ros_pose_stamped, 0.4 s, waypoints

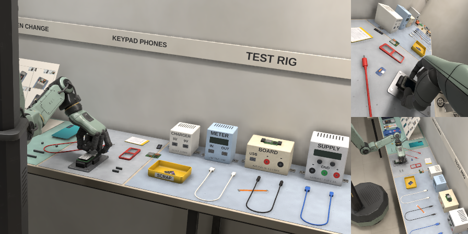R 489 -228 25, -1 -1 -100, -37 -93 1, 18, tips 22 30 129, 24 81 131, 8 54 76, -13 51 67. Camera -1271 -415 746, 95 -5 -30, -3 -100 7
pose: {position: {x: 0.4890, y: -0.2276, z: 0.0249}, orientation: {x: 0.982, y: -0.188, z: -0.003, w: 0.006}}
gripper: {position: 0.0181}
thumb: {thumb_x: 0.0220, thumb_y: 0.0302, thumb_z: 0.1292}
index: {index_x: 0.0237, index_y: 0.0810, index_z: 0.1309}
middle: {middle_x: 0.0080, middle_y: 0.0538, middle_z: 0.0763}
ring: {ring_x: -0.0134, ring_y: 0.0506, ring_z: 0.0674}

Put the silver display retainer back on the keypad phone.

pose: {position: {x: 0.4886, y: -0.2281, z: 0.0254}, orientation: {x: 0.982, y: -0.188, z: -0.001, w: 0.008}}
gripper: {position: 0.0193}
thumb: {thumb_x: 0.0219, thumb_y: 0.0297, thumb_z: 0.1290}
index: {index_x: 0.0236, index_y: 0.0818, index_z: 0.1313}
middle: {middle_x: 0.0080, middle_y: 0.0529, middle_z: 0.0769}
ring: {ring_x: -0.0134, ring_y: 0.0507, ring_z: 0.0674}
